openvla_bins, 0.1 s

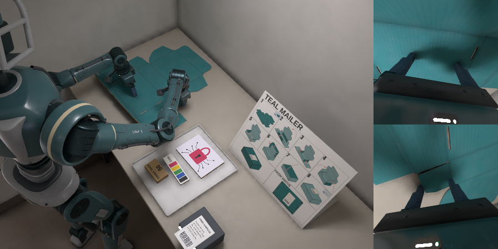R -34 -122 1580, 0 32 95, -60 -76 26, 62. L -270 -177 1635, 10 54 84, -54 -68 50, 100. Base. Camera 1234, -2 -59 -81

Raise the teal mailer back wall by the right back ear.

128 125 124 141 120 133 140 128 128 128 128 128 128 232 128 128 128
